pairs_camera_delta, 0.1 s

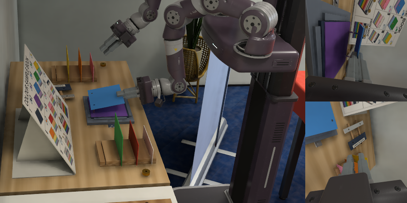R -186 -201 1978, -76 64 11, -61 -63 -48, 13. L -123 -24 1915, -97 20 -11, -11 -85 -51, 1. Base. Camera 996, 9 -87 -49

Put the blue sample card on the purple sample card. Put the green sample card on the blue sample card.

R: position x=+0 y=+0 z=+0 | L: position x=+1 y=+1 z=+1 rotation rx=+0.0 ry=+0.1 rz=+0.0 grip=-1 | base forward=+0 left=+0 turn_left=+0.0
